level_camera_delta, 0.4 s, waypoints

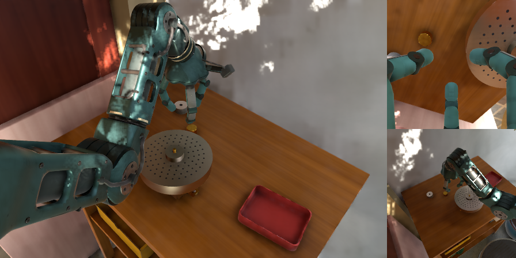R -15 450 556, 0 100 1, -72 1 -69, 51, tips 0 -34 152, 29 17 153, -29 17 153. Camera 583, 0 68 73, 100 0 0

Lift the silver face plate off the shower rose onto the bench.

R481506413499499500501t500500500i500500500m500500500
